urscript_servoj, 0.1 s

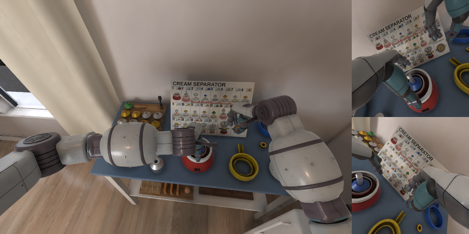R joints 12 48 11 110 52 -73 0, 586 -497 187, 0 0 -100, 99 16 0, 26, tips 21 35 153, 34 82 154, 9 81 154. L joints 73 3 -91 97 21 -80 91, 550 -319 132, 0 -17 -99, -99 17 -3, 119, tips 21 14 152, 34 -129 154, 9 -130 154. Torso joints 542. Base. Camera 147 -222 810, 65 -1 -76, -8 -99 -6
servoj([0.2014, 0.8369, 0.1909, 1.9281, 0.9013, -1.2807, -0.0082]) # right
rq_move(198) # right
set_thumb([0.021, 0.035, 0.153]) # right
set_index([0.034, 0.082, 0.154]) # right
set_middle([0.009, 0.081, 0.154]) # right
servoj([1.2684, 0.0512, -1.5895, 1.6975, 0.3726, -1.4001, 1.5826]) # left
rq_move(0) # left
set_thumb([0.021, 0.014, 0.152]) # left
set_index([0.034, -0.129, 0.154]) # left
set_middle([0.009, -0.130, 0.154]) # left
set_torso([0.542])
set_base([0.000, 0.000, 0.0000])

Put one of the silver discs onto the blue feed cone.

set_thumb([0.021, 0.034, 0.153]) # right
set_index([0.033, 0.082, 0.154]) # right
set_middle([0.009, 0.082, 0.155]) # right
servoj([1.2737, 0.0580, -1.5861, 1.7023, 0.3865, -1.3990, 1.5682]) # left
rq_move(2) # left
set_thumb([0.021, 0.011, 0.153]) # left
set_index([0.034, -0.124, 0.155]) # left
set_middle([0.009, -0.126, 0.154]) # left
set_base([0.000, 0.000, 0.0002])
